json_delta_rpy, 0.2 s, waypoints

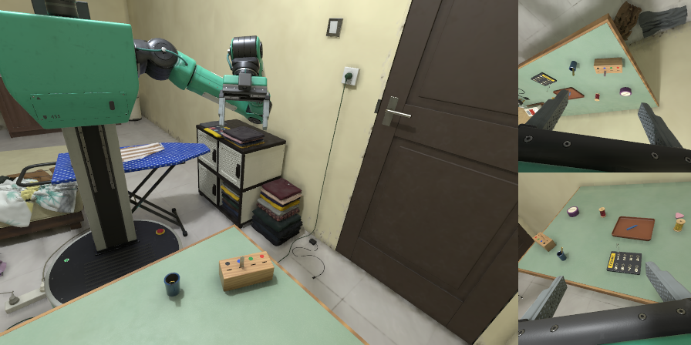R 586 -222 244, 72 45 -53, 52 -86 -2, 110. L 532 326 277, 55 -32 -77, 52 85 3, 97. Camera 1059 7 463, -72 52 -46, 55 83 9

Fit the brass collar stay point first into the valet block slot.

{"right": {"position": {"x": 0.0, "y": 0.0, "z": -0.1}, "rotation": {"roll": 0.1, "pitch": -0.1, "yaw": 0.0}}, "left": {"position": {"x": 33.8, "y": -57.7, "z": -26.1}, "rotation": {"roll": 10.3, "pitch": 7.9, "yaw": -11.2}, "grip": 0.85}}
